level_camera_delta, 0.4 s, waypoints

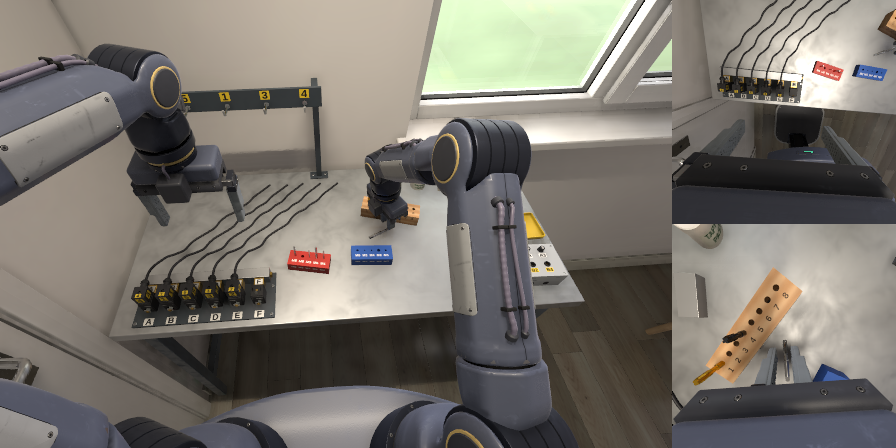R 139 707 557, 15 98 8, 49 -1 -87, 19. L -214 415 339, 0 100 0, 100 0 8, 110. Camera 746, 0 79 61, 100 0 0

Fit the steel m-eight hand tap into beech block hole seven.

R501524498500501500500 L500500500500500500500
